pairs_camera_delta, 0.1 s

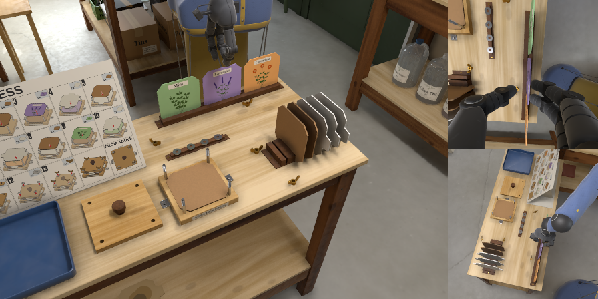R -4 -279 1105, 2 73 68, -44 -61 67, 26, tips 0 -25 177, 15 23 178, -15 23 178. Base. Camera 1626, 0 -71 -70

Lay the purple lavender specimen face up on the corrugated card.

position x=+6 y=-8 z=+12 rotation rx=+2.1 ry=-0.5 rz=+0.5 grip=+1 thumb thumb_x=+0 thumb_y=+0 thumb_z=+0 index index_x=+0 index_y=+0 index_z=+0 middle middle_x=+0 middle_y=+0 middle_z=+0 | base forward=+0 left=+0 turn_left=+0.0
